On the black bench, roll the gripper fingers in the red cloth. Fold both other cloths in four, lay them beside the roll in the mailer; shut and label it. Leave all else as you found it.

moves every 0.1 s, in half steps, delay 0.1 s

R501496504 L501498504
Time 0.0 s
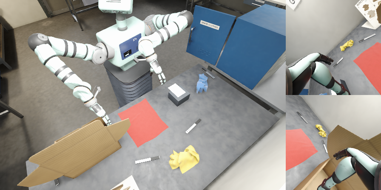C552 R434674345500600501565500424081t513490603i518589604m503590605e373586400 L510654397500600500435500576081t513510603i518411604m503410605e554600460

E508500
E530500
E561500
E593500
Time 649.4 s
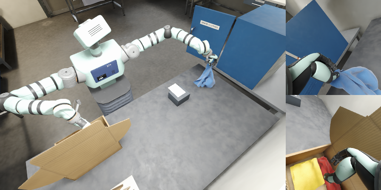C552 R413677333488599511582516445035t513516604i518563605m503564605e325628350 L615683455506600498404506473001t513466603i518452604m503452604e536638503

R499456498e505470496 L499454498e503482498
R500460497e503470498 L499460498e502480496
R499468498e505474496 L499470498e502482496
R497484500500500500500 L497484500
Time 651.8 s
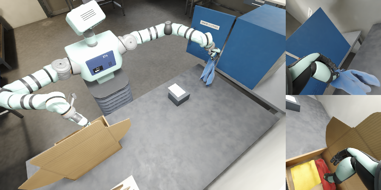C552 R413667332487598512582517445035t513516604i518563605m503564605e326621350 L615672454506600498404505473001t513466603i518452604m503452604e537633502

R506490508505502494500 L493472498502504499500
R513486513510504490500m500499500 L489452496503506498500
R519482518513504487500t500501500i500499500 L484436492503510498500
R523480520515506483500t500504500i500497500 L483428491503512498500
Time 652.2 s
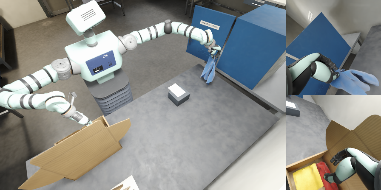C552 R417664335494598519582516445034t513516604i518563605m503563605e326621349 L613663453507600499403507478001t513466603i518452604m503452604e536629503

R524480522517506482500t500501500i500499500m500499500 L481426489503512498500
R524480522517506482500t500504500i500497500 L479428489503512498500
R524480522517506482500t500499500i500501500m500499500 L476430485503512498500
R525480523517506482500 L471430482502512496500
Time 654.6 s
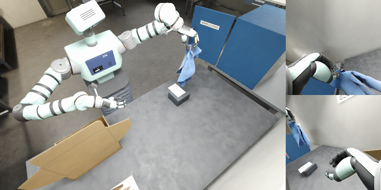C552 R463655363554552567577502436018t513524604i518554605m503556605e348639338 L548607399523597493408524530001t513466603i518452604m503452604e535606472

R535500519511502489500i500500501m500499500 L434490450499512498500
R533500520513502487500 L435490451499512498500
R530498520510504487500t500500499i500499500 L440488455499510498500e479470463
R522498516507504490500 L456490468499508498500
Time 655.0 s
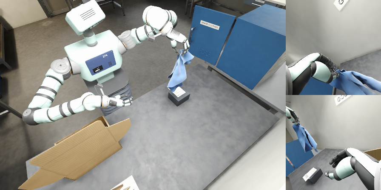C552 R471655367559541570576501435019t513524605i518555606m503555605e355647337 L535605387524597491411525538001t513466603i518452604m503452604e531599462

R513498510505502494500 L471492482
L487496493498502501500
hold
R500498503
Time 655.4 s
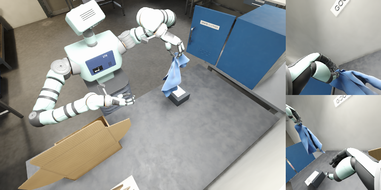C552 R473655368561537570575500434019t513523604i518554605m503555605e357650337 L531605384523597490412525539001t513466603i518452604m503452604e530598460

hold
L497496502
hold
hold
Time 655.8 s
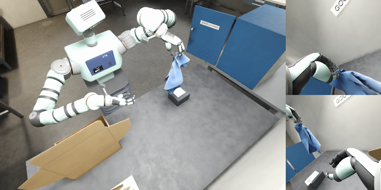C552 R473655368561537570575500434019t513523604i518554605m503555605e357650337 L531605385523597490412525539001t513466603i518452604m503452604e530598460

hold
hold
hold
hold
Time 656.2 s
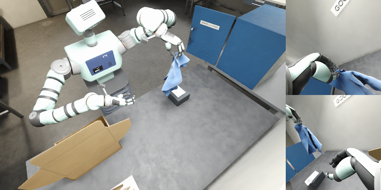C552 R473655368561537570575500434019t513523604i518554605m503555605e357650337 L531605385523597490412525539001t513466603i518452604m503452604e530598460

hold
hold
hold
hold
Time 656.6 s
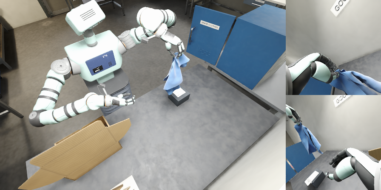C552 R473655368561537570575500434019t513523604i518554605m503555605e357650337 L531605385523597490412525539001t513466603i518452604m503452604e530598460

hold
hold
hold
hold
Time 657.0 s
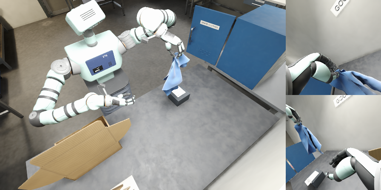C552 R473655368561537570575500434019t513523604i518554605m503555605e357650337 L531605385523597490412525539001t513466603i518452604m503452604e530598460

hold
hold
hold
hold
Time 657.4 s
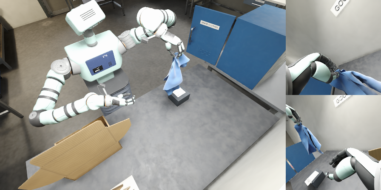C552 R473655368561537570575500434019t513523604i518554605m503555605e357650337 L531605385523597490412525539001t513466603i518452604m503452604e530598460

hold
hold
hold
hold
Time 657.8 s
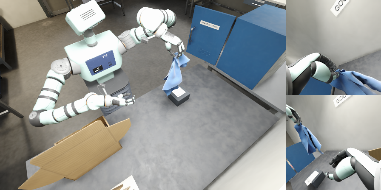C552 R473655368561537570575500434019t513523604i518554605m503555605e357650337 L531605385523597490412525539001t513466603i518452604m503452604e530598460

hold
hold
hold
hold
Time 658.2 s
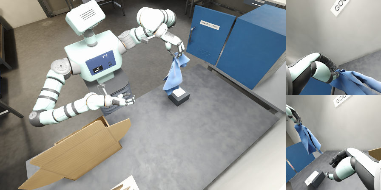C552 R473655368561537570575500434019t513523604i518554605m503555605e357650337 L531605385523597490412525539001t513466603i518452604m503452604e530598460

hold
hold
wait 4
R504496505
R510494507503502500500 L498496501500496500500
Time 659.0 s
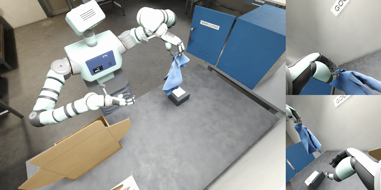C552 R473655368561537570575500434019t513523604i518554605m503555605e358651337 L531605385523597490412525539001t513466603i518452604m503452604e530598460

R522492509506504501500 L500496503500492500500
R530490510507504502500 L498498504499492498500
R535490513510504503500 L498498501499490498500
R537488515510504503500 L498496501500490500500
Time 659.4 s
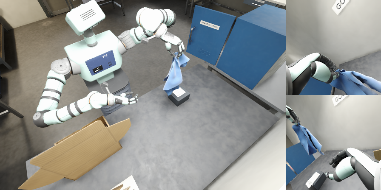C552 R478654370562535570574504433019t513523604i518554605m503555605e365653337 L531605385524597491410526534001t513466603i518452604m503452604e529596459

R535488513508506501500 L497496502500490500500i499504499e488480497
R537488512508506501500 L497496502500490500500e487478500
R537488515508506501500 L497496502500490500500e488482497
R535490513508506501500 L497496502500490500500e488484494
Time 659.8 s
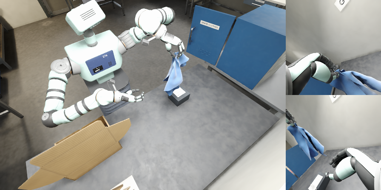C552 R486652372564531570572510431019t513523604i518554605m503555605e372654338 L531605384525597493407526528001t513466603i518452605m503452604e527592459

R535490513508506501500 L497496502500488500500e488486494
R535488513507506502500 L498496501500488500500
R537488512508506504500 L498498501500490500500e486484495
R537488512510504503500 L497496502499490498500e485480497
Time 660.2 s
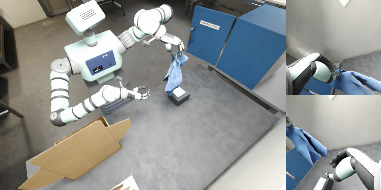C552 R496650375566528570568516429019t513523604i518554605m503555605e385655340 L531605384525597496405525519001t513466603i517452605m503452604e523588459

R535488513508504501500 L497494502499490498500
R534488514508506501500 L496496501500490500500
R533488513508506501500 L496498501500490500500e482484493
R531490511508506501500 L497496502500490500500e482482496
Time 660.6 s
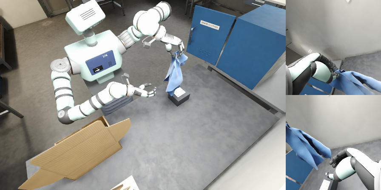C552 R504648378568524569565523428019t513523604i518554605m503555605e393654343 L531605385526597497404526512001t513466603i517452605m503452604e520584458

R523492507506504501500 L497496502500492500500e486488495
R513492507503502500500 L496496501e492492496
hold
hold
